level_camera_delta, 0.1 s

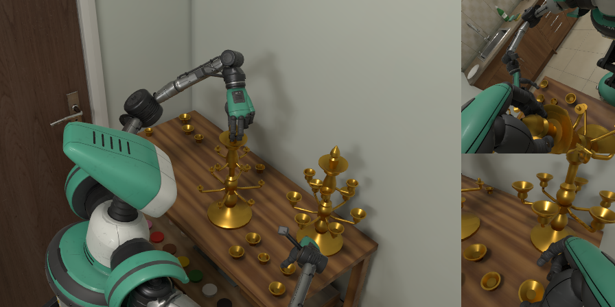R 219 1258 1155, -40 86 31, 58 -3 82, 38, tips 15 11 125, 15 83 125, 6 44 74, -10 40 66, -21 39 60. L 46 1004 1411, 1 100 -1, -24 1 97, 24, tips 18 -26 125, 25 -65 126, 7 -64 126, -10 -43 56, -22 -42 51. Base. Camera 1336, 2 61 79, 100 -4 0

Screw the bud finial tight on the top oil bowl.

R500500500500500500499t500500500i500500500m500500500r500500500l500499500 L500500500501499500503t499501500i500499500m500497500r500500500l501501501 B500500500
